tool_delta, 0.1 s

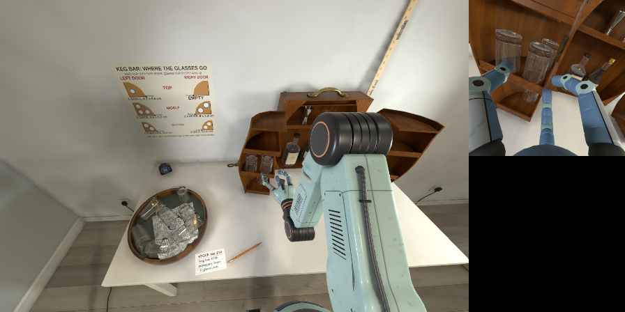R 194 557 465, -7 11 99, 98 20 5, 51, tips 0 -66 147, 15 9 147, -14 9 147. Base. Head -3 43. Camera 784, 0 68 73, 100 0 0

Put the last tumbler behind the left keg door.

R483481498483500512501t500499500i500500500m499500500 B500500500
